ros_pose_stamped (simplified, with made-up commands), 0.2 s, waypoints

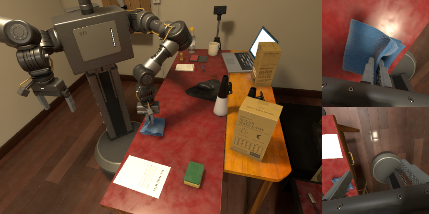R 454 -271 301, 0 0 -100, -64 -77 0, 110. L 466 94 43, 0 0 -100, -51 -86 0, 9. Camera 1187 -168 757, -70 32 -63, 47 88 -8
right_pose: {position: {x: 0.4539, y: -0.2707, z: 0.3006}, orientation: {x: -0.939, y: 0.343, z: 0.001, w: 0.000}}
right_gripper: {position: 0.1100}
left_pose: {position: {x: 0.4661, y: 0.0936, z: 0.0431}, orientation: {x: -0.965, y: 0.262, z: 0.000, w: 0.001}}
left_gripper: {position: 0.0087}

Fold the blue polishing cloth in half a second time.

right_pose: {position: {x: 0.4534, y: -0.2701, z: 0.3007}, orientation: {x: -0.939, y: 0.343, z: 0.000, w: 0.001}}
left_pose: {position: {x: 0.4671, y: 0.0949, z: 0.0519}, orientation: {x: -0.965, y: 0.261, z: -0.001, w: 0.000}}
